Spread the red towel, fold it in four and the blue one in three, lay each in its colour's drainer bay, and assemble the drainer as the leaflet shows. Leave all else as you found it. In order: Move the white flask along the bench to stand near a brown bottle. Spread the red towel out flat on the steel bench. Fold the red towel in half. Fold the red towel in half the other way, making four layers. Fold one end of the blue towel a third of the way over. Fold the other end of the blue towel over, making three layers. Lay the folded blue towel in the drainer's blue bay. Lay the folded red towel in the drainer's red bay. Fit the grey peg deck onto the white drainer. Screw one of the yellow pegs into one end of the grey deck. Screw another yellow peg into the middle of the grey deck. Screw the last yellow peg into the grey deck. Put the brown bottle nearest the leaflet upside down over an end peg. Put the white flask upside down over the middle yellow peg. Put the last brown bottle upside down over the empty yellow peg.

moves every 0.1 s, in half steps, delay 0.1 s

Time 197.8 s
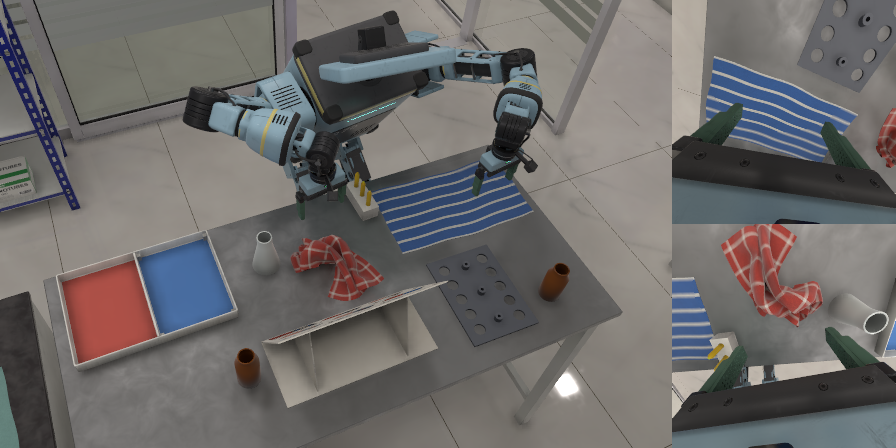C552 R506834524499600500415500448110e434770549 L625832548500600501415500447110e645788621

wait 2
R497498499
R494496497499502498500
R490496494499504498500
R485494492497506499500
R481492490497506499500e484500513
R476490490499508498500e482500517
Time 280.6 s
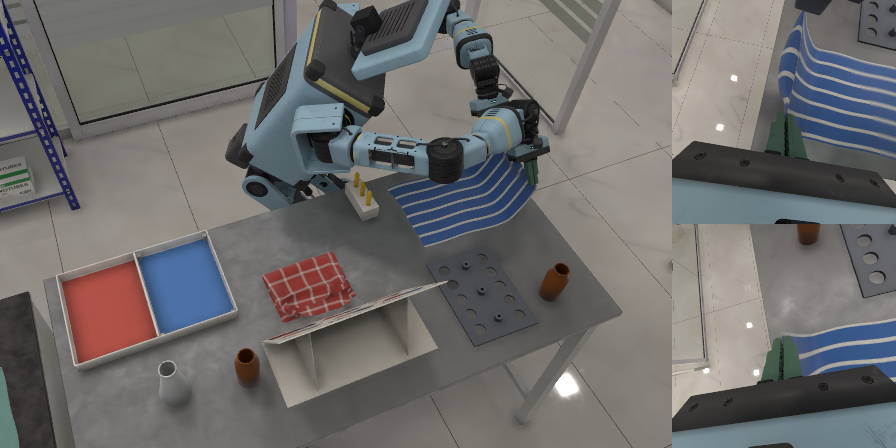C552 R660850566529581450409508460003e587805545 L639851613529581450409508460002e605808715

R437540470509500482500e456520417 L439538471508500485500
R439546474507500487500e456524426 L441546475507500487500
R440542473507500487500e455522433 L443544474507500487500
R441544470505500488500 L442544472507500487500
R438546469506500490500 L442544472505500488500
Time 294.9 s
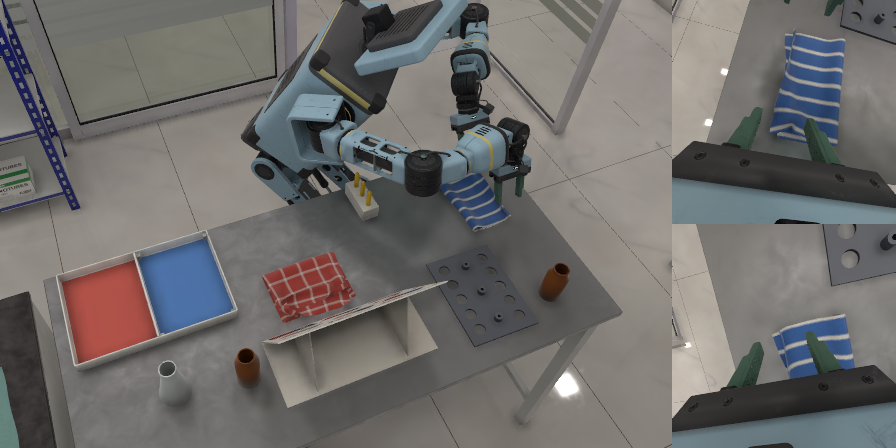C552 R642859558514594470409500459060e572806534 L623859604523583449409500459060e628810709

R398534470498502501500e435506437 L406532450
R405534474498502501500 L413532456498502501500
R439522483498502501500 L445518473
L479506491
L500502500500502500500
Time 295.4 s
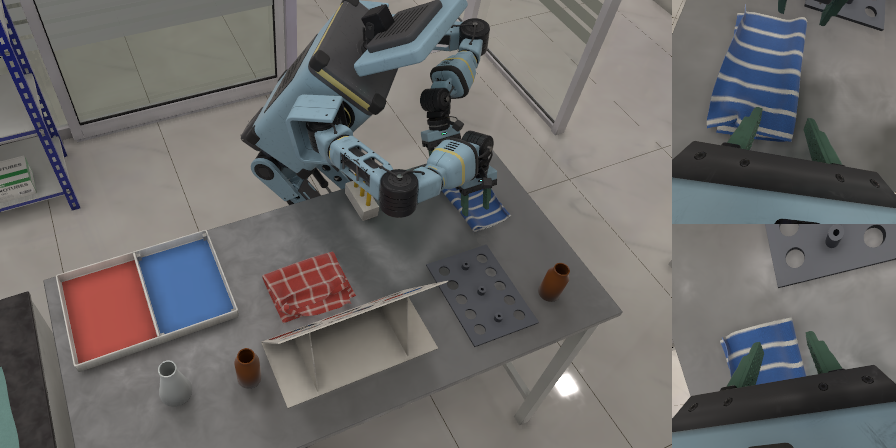C552 R621866552514594469408501460060e556808518 L603865594523582448408500460060e626812690

hold
hold
hold
hold
R503524489503498494500 L497524495502498495500
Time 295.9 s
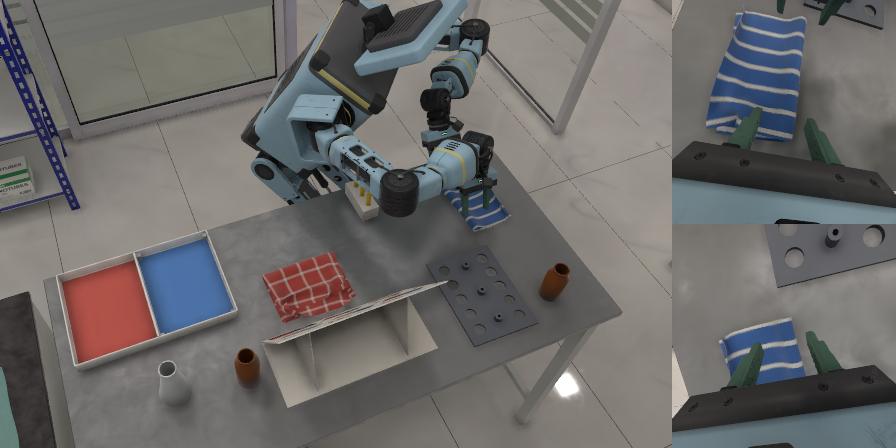C552 R621866553514594468408500460060e556808519 L603865594523582447408500461060e626812690

R506546481505496488500 L494546489505496488500
R504550482504498491500 L493548488504496491500
R502540490502498495500 L498538492502498495500e496514480
R502532499 L500534500
R500526500 L500526500
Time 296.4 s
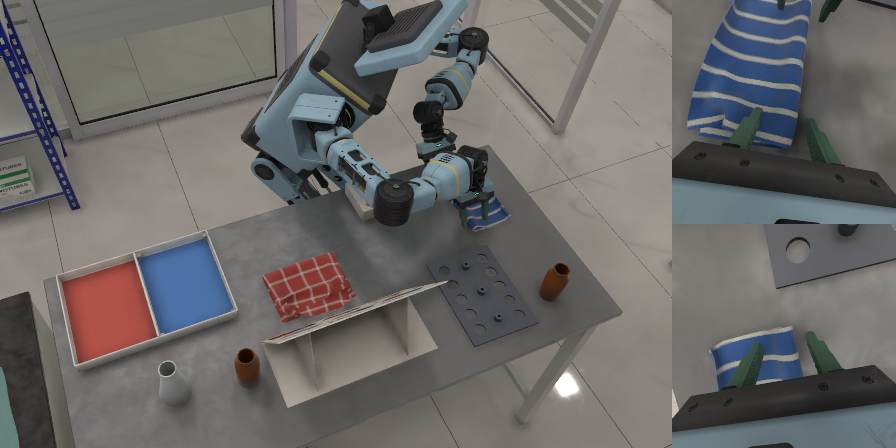C552 R622876549520594471409507458060e552814515 L602875592529582450409507459060e625816684

R500516500 L500516500
Re500498500 L500508500
hold
hold
R507508501502500499485 L508510502502500499486
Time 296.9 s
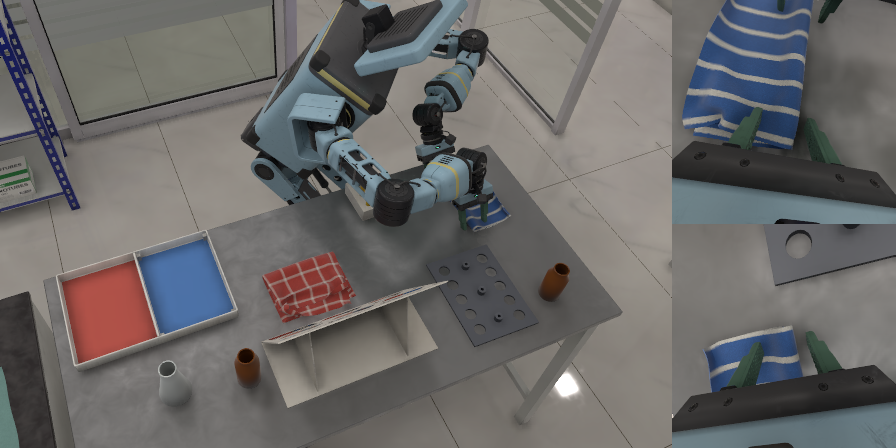C552 R622878550520594471409507458060e553814516 L602877592529581449409506458059e625818684

R514510504502500499470 L514510506502500499471
R520510508 L523510508504498498500
R526510511502500499468 L528510510504498498490
R525510509 L524510510503500501490
R517510507500500500491 L524510510503500501490
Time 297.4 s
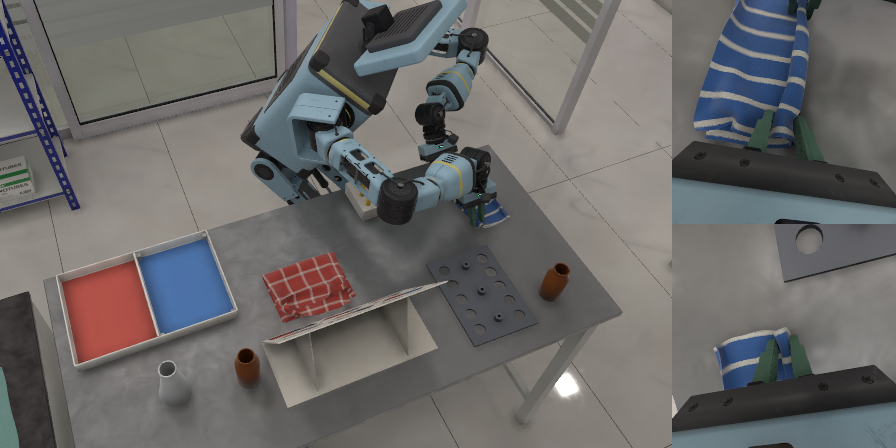C552 R625878551520594471409507458016e555815517 L605877593529581449409507459031e626818686

R517510507500500500492 L521512509503498501490
R516512505500500500495 L518512509501498502490
R511510503501500502495 L513512507501500502491
R504510500 L506512503503500501493
L504510503503500501494
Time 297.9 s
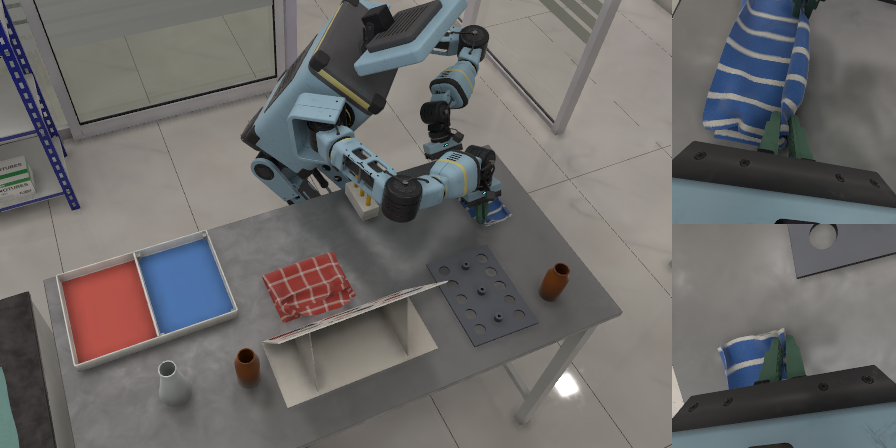C552 R628878553520594472409507458007e559815519 L609877595530581449409507458010e627818690

R501510497500500500500 L501512502504500503495
L502512504504500503495
L502512504
hold
hold
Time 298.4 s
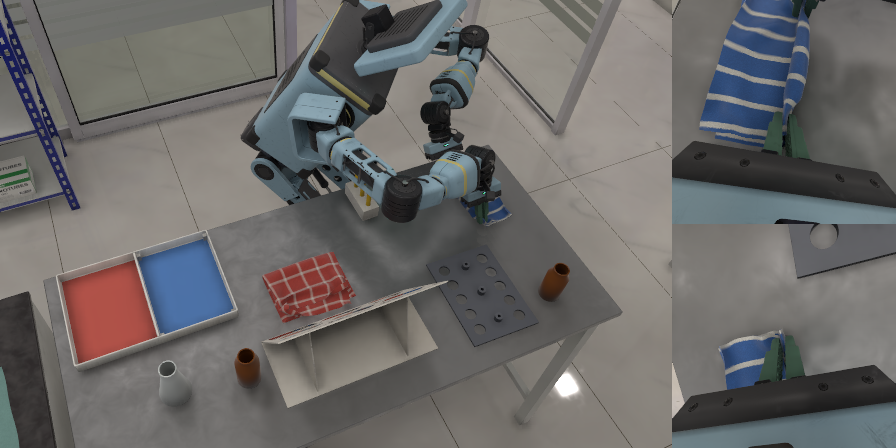C552 R628878553521594472409508458006e559815519 L609877595530581449409507459006e627818690

hold
hold
R504468503e502480504 L504470507503498501500e499468507
R507428505501498502500e501460506 L506430511e497444511
R510400510e500452509 L506402508500498500500e495434516
R506402511500498500500e501454511 L501402511501498502500
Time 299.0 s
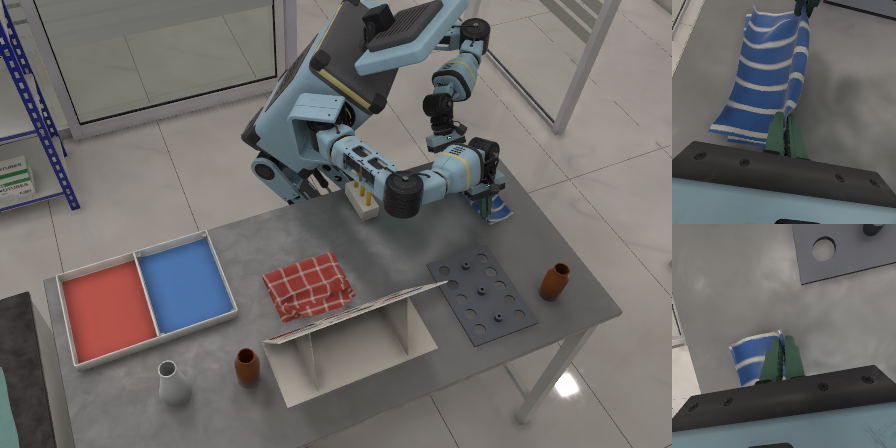C552 R630868554521594472410507458006e559811520 L610868596530581450410508458004e626812691

R508400511 L503400510
R508402511500496500500 L506404511502498499490
R514402518 L508404511502496499500
R518408522501494497500 L511408517502494499500e486444521
R529418537501492497500 L518418529501490497500
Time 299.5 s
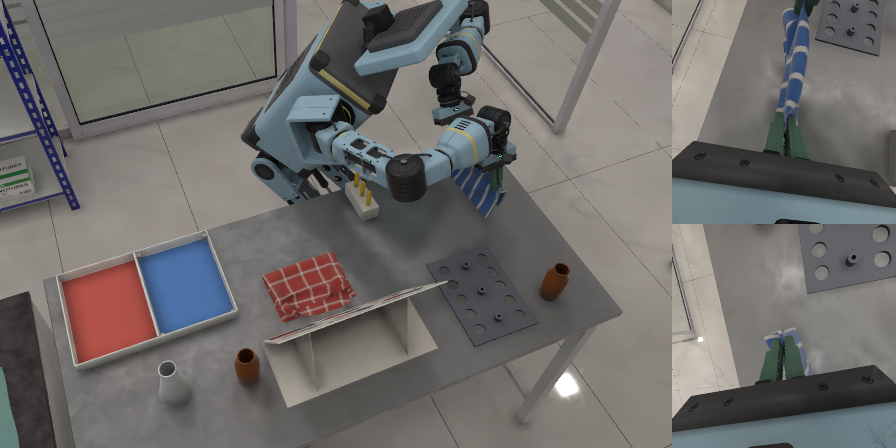C552 R633842557522594473411508455006e560800524 L611841599531582452411508455004e624798695

R541430551501488497500 L526430541501488497500
R553448565501486497500e544470561 L532448551501486497500
R558460571503484496500e543474563 L537460557501484497500
R558466576503482496500 L538466559503482496500
R554470571503484496500 L535470554504484498500
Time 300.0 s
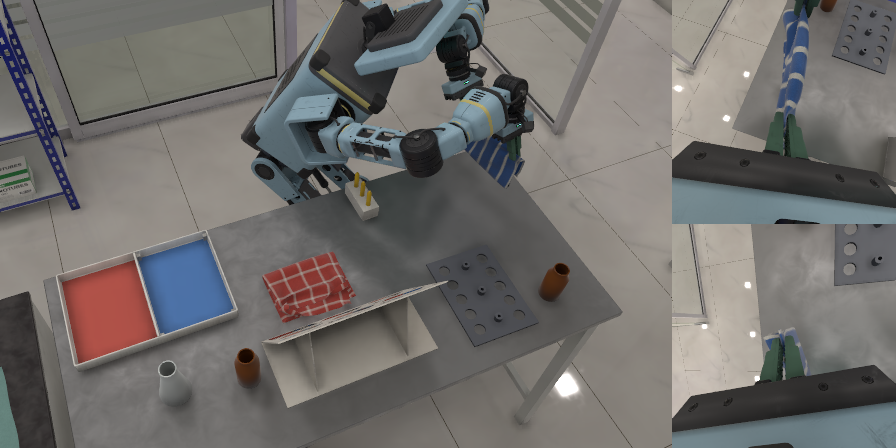C552 R647825575527594478418511443006e572790541 L620825613540581458418511443004e621788709

R534482543501490497500 L522482533502490499500
R512494514
L500500500
L499500498
hold
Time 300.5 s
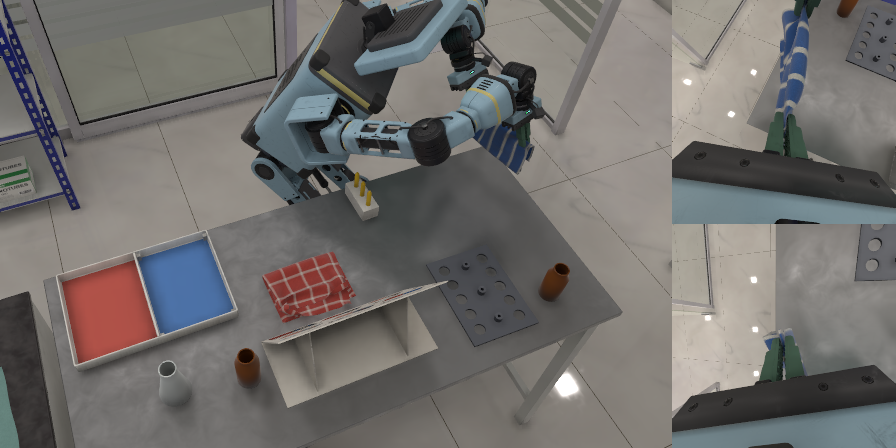C552 R651823580529593479421512440006e575789546 L623822617542581460421512440004e621787712

hold
hold
B499499500
B497497499
B494494498
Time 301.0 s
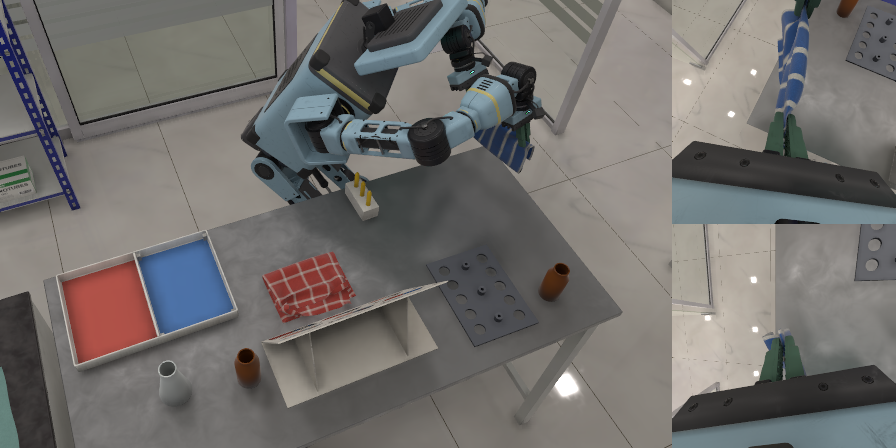C552 R651823580529593479421512440006e575790546 L623823617542581460421512440004e621787712

B492491497
B490489496
B487487496
B485485495
B483482494
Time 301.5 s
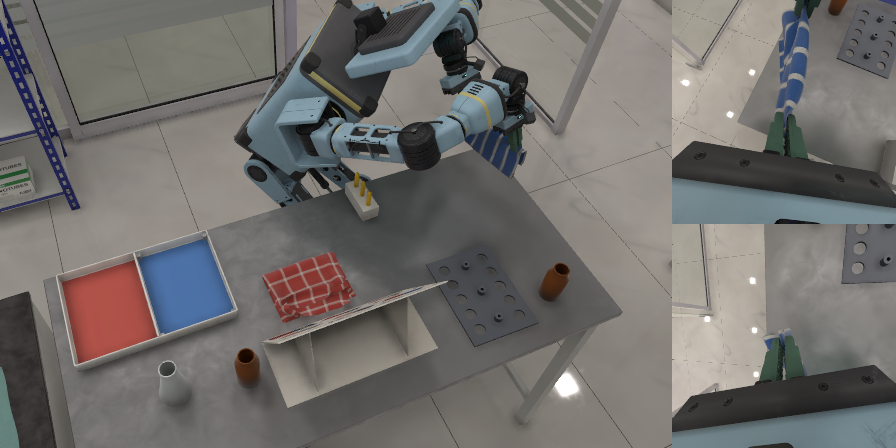C552 R643823575529593479420512441006e568790542 L616823612542581459420511441004e616787708

B481480493
B479478493
B477476492
B474474491
B472472491
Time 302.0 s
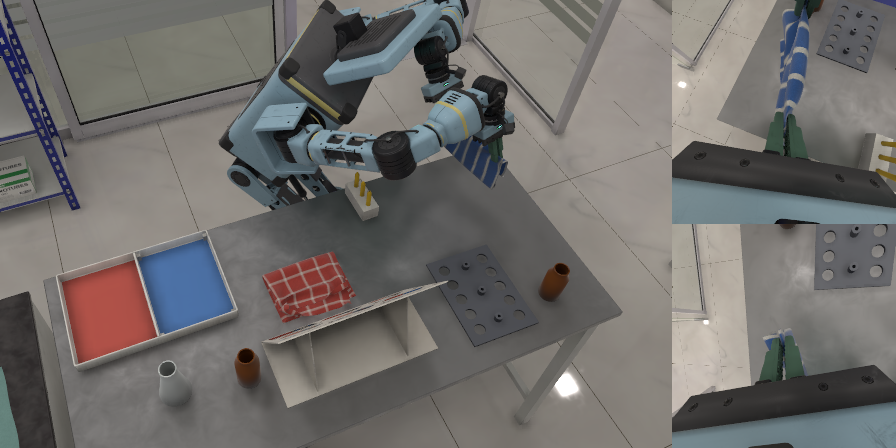C552 R627823563528593478419512443006e551790533 L601823601540581458418511443004e604787697

B471471490
B470469489
B469467489
B467466489
B465465488
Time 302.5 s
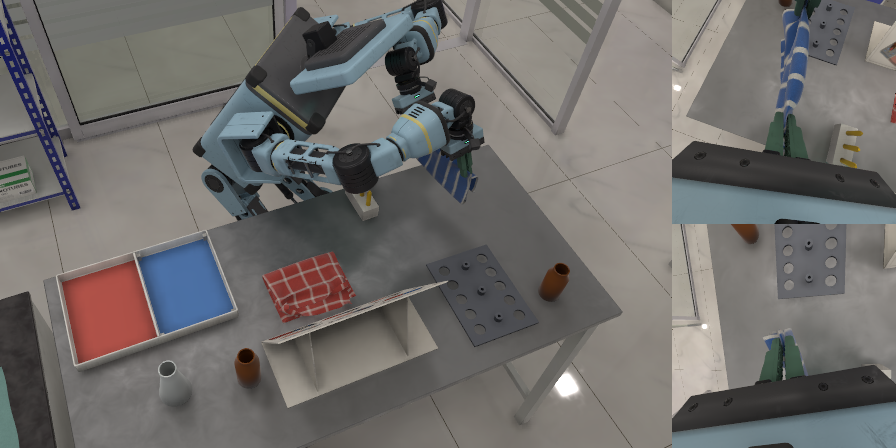C552 R603823548528593477416512446006e527790521 L578823586539581457416512446004e585787683

B464464488
B463463488
B463462487
B462461486
B461460486
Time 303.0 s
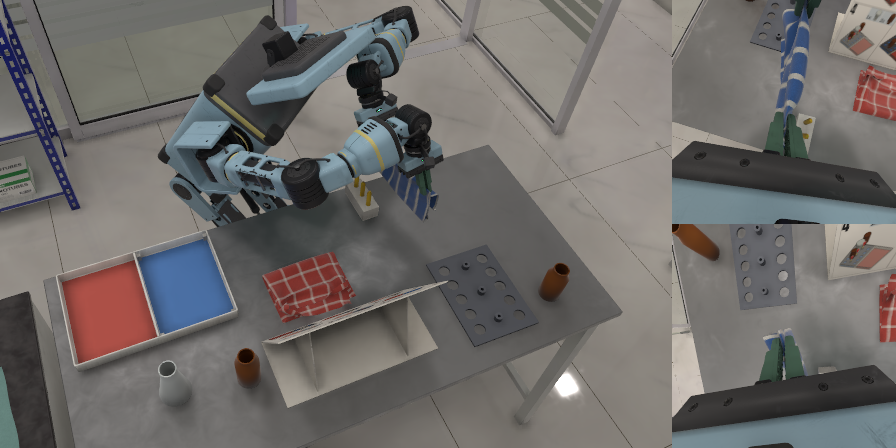C552 R573823530527593476414512450006e497790507 L550823570537581455414512450004e562787667

B461460487
B461460487
B460460487
B460460486
B461460486
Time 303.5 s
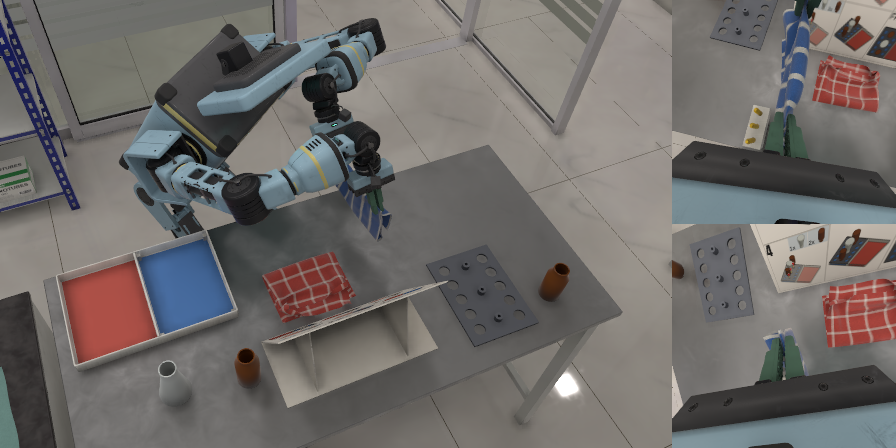C552 R540823513525593475412512455006e463790494 L519823554535581453412512455004e536787650

B461460486
B462460487
B462461487
B463462487
B464464488
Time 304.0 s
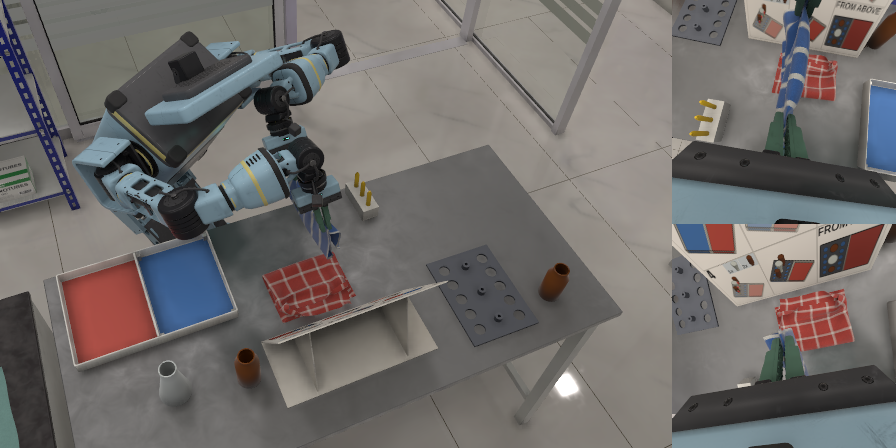C552 R507823497524593473409512459006e428790482 L488823539532581452409512459004e510787634

B465464488
B466465488
B468467489
B469469490
B470470490
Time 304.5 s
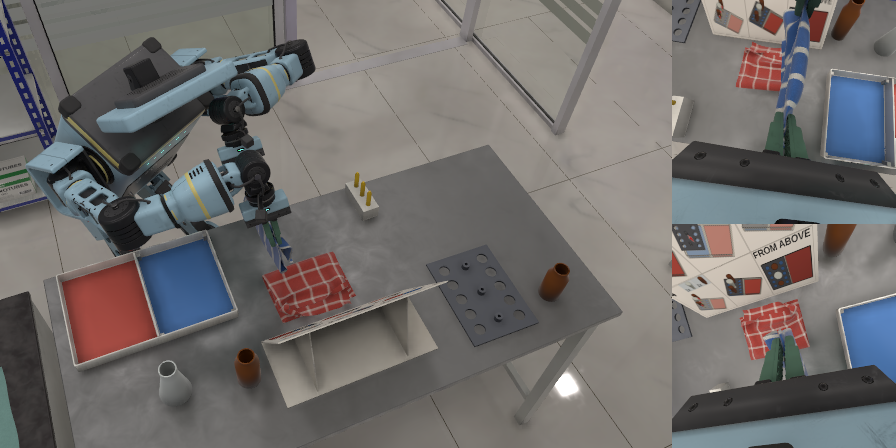C552 R474823484523593472408512464006e392790472 L458823527530581450408512464004e481787620

B472471490
B474473491
R502500499 B476475492
B478477492
B480479493
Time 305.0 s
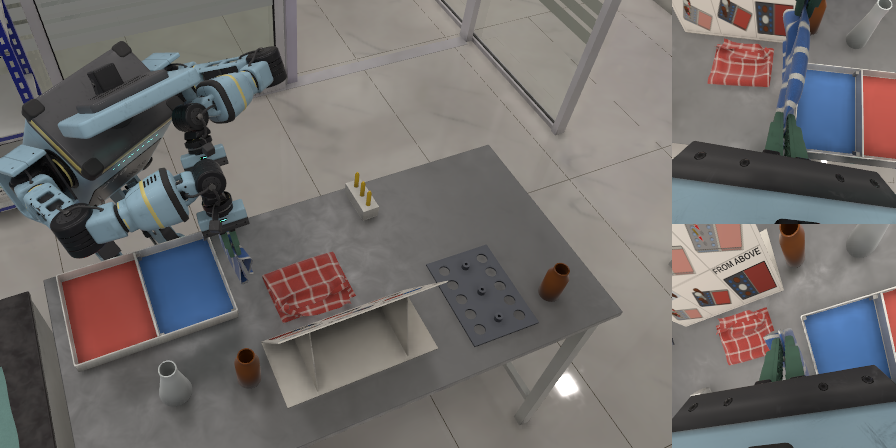C552 R454823477522593472407512466006e373790468 L438823520528581449407512466004e466787612

B482482494
B484484495
B487486495
B489488496
B491491497
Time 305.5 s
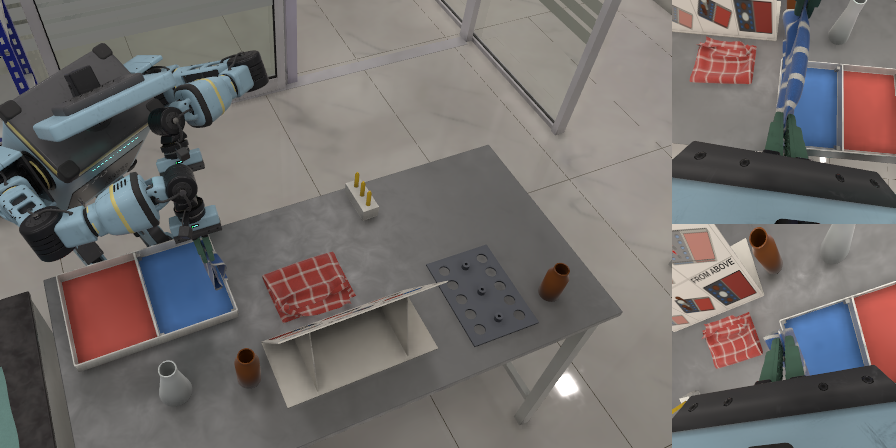C552 R439823472521593471406512468006e357790464 L424822516527581449406512468004e453787607

B493493498
B496496498
hold
hold
hold
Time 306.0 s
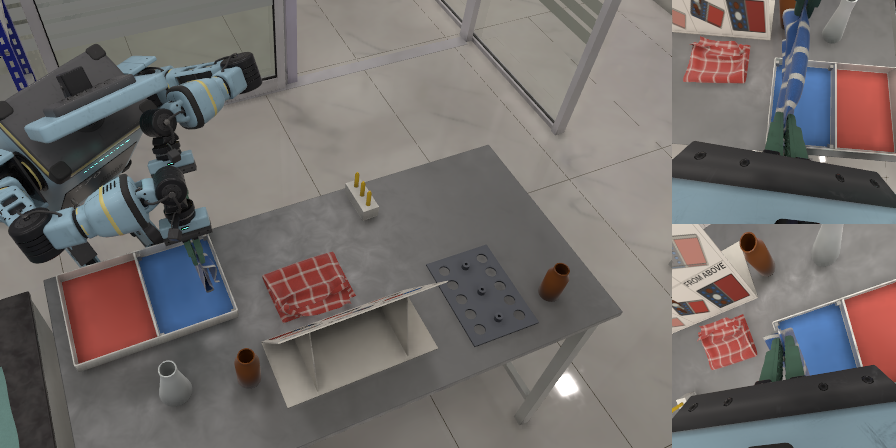C552 R435823471521593471406512469006e352790463 L420822514527581448406512469004e449787605

hold
hold
hold
hold
R508518511501496497500 L502518508501496497500
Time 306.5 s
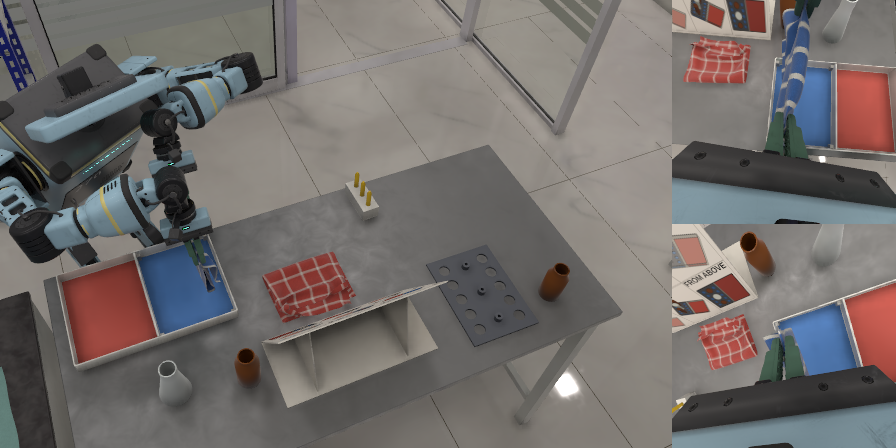C552 R435823471521593471406512469006e352790463 L420823514527581448406512469004e449787605

R519538524501490497500 L505538518501490497500
R531550529501490497500 L516548521501490497500
R535546527501492497500 L524546519501492497500
R525530516 L516530514502494499500
hold
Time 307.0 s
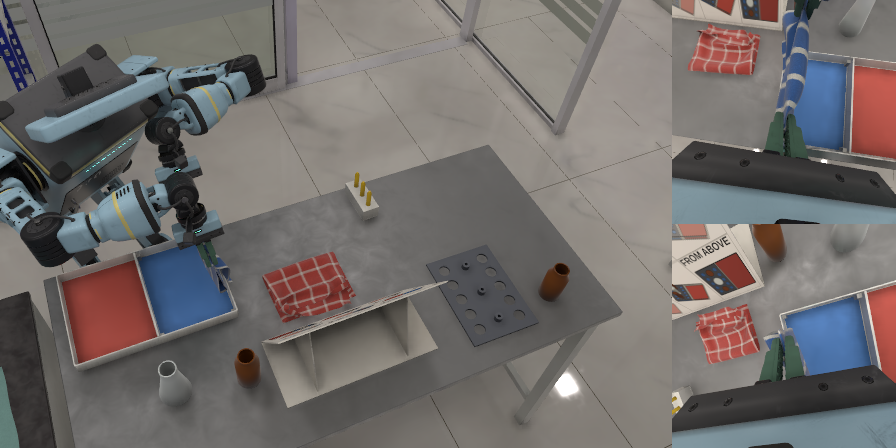C552 R441833476525593473408514463006e355794464 L424833519532581451408514462004e451791607

hold
hold
hold
hold
hold
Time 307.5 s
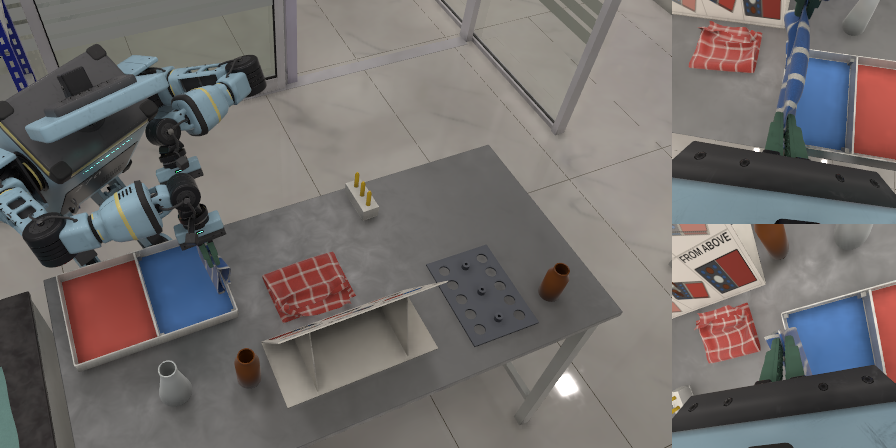C552 R442834477525593473408514462006e356795465 L424833519533581452409514462004e452791607

hold
hold
hold
hold
hold
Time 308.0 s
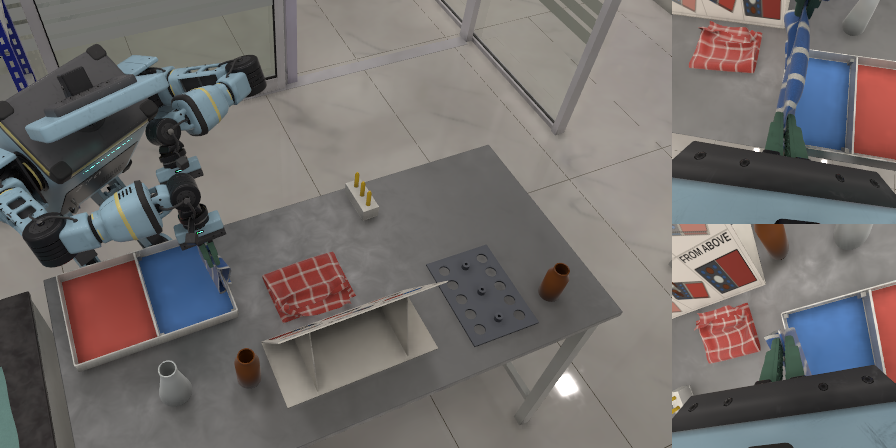C552 R442834477525593473408514462006e356795465 L424833519533581452409514462004e452791607

hold
hold
hold
hold
hold
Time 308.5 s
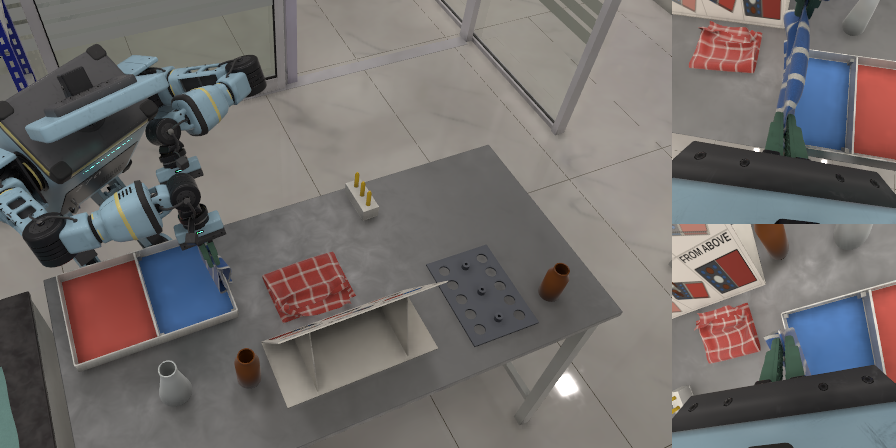C552 R442834477525593473408514462006e356795465 L424833519533581452409514462004e452791607

hold
hold
hold
hold
hold
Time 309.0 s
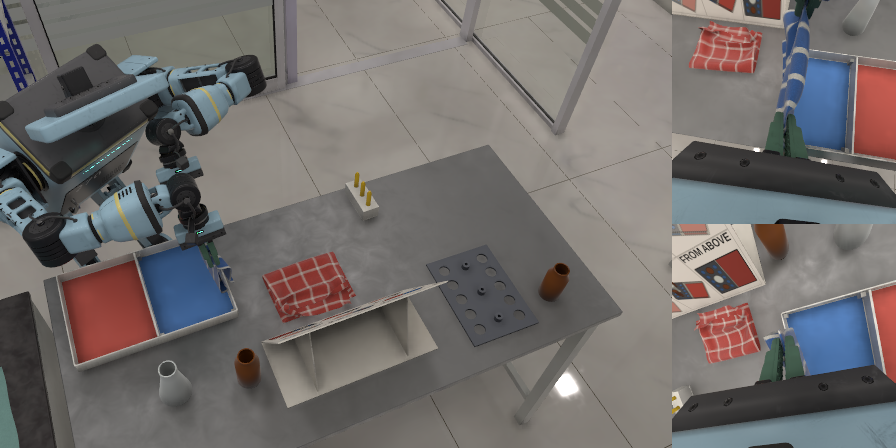C552 R442834477525593473408514462006e356795465 L424833519533581452409514462004e452791607

hold
hold
hold
hold
hold
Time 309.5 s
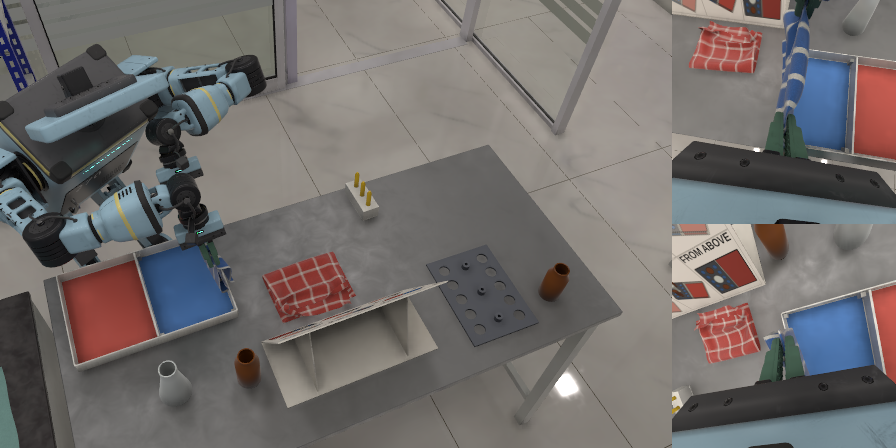C552 R442834477525593473408514462006e356795465 L424833519533581452409514462004e452791607

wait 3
R506526490500496500500 L503526489500498500500
R510552481 L504552478500496500500
R495564473500496500500e485528476 L489564472e498522462
R473558476e468520465 L470560473499498498500
R456554476501500497500 L454554477501500497500
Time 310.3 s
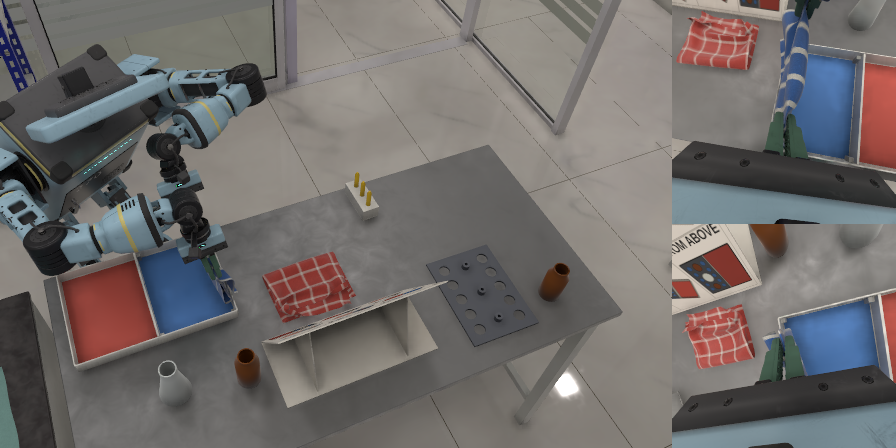C552 R440845472526593474410514460006e353800460 L422845514534581452410514460004e451796600

R449552477 L448552478501500497500
R451552476502500499500 L449552477
R454552477502500499500 L452552478
R455552479 L456552480502500499500
R457552480 L458552481
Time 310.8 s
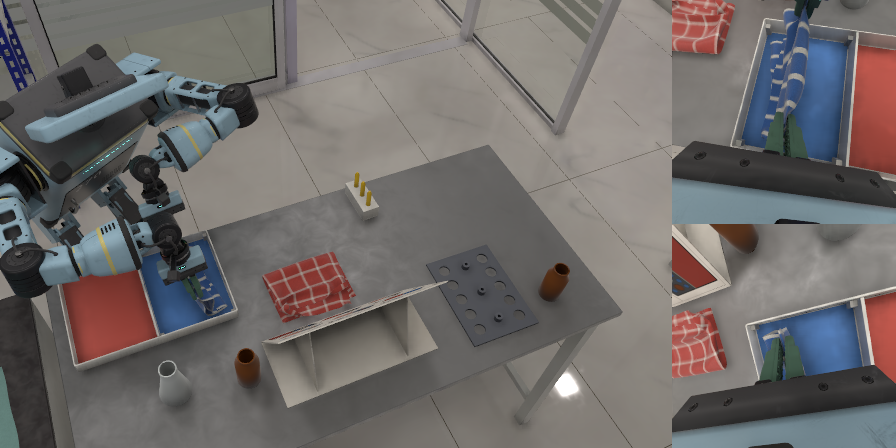C552 R428858467527593475410516460006e343807451 L410857509535581453410515459004e447800587

R460552480501500497500e458520477 L458552481e474520451
R460552480 L458552481499500498500
R458552481 L458552481
R462550484 L462548484502500499500
R476530490 L476530490
